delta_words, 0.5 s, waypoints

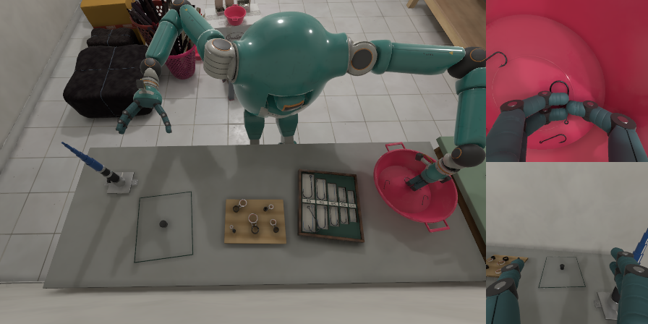R -323 581 404, 4 14 -99, -99 -12 -6, 126, tips 0 -75 146, 12 74 147, -12 74 147. L 672 824 301, -2 100 -2, 86 3 51, 0, tips 0 8 128, 12 -6 130, -12 -6 130. Base. Camera 1567, -1 90 44, 100 1 0

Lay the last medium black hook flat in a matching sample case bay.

R right 0i500500500m500500500 L up 25 away 1 tipaway 0t500498499i500501500m500501500
